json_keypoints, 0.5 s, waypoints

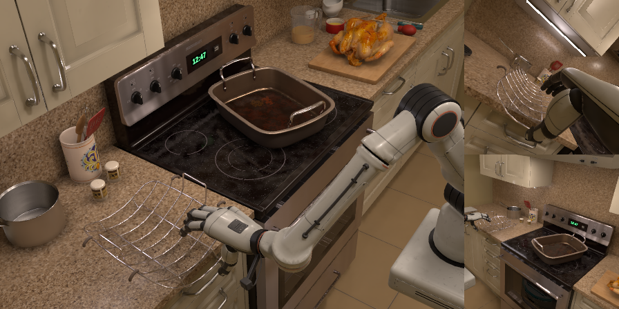R 577 452 84, 55 -2 -83, 83 -2 55, 117, tips 21 -3 176, 30 136 178, 6 136 178, -18 137 173, -39 137 151. Camera -126 1177 1126, 51 -62 -59, -80 -60 -5
{"arm": {"points": [510.6, 454.8, 184.0, 520.1, 453.6, 46.1, 634.1, 450.4, 122.1], "thumb": [21.3, -2.7, 176.5], "index": [29.8, 135.8, 177.9], "middle": [5.7, 135.5, 177.9], "ring": [-17.7, 136.8, 172.7], "little": [-39.3, 137.4, 150.9]}}

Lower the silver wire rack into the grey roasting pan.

{"arm": {"points": [516.9, 455.8, 159.4, 529.2, 454.9, 21.8, 641.5, 451.5, 100.0], "thumb": [21.4, -2.7, 176.5], "index": [29.8, 135.2, 177.4], "middle": [5.7, 135.7, 177.9], "ring": [-17.8, 136.6, 172.7], "little": [-39.3, 137.5, 151.1]}}
